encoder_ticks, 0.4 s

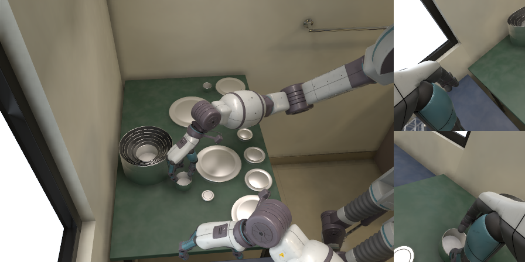R joints 48 23 -36 96 41 -69 10, 727 -36 61, -7 15 -99, 87 49 1, 22, tips 21 29 153, 22 87 154, 9 55 82. L joints 31 52 -12 127 40 -86 35, 599 325 213, 1 -1 -100, -100 1 -1, 119, tips 21 14 152, 30 -130 154, 5 -130 155. Torso joints 526. Base. Camera 607 755 1141, 6 -69 -72, -100 -9 0
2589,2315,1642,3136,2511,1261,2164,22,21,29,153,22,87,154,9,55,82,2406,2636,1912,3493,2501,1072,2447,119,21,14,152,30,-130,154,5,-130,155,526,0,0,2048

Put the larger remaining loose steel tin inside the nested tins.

2613,2319,1652,3164,2523,1217,2182,7,23,49,148,25,68,149,9,56,81,2405,2636,1912,3493,2501,1072,2447,119,21,13,152,30,-130,154,5,-130,155,526,0,0,2048
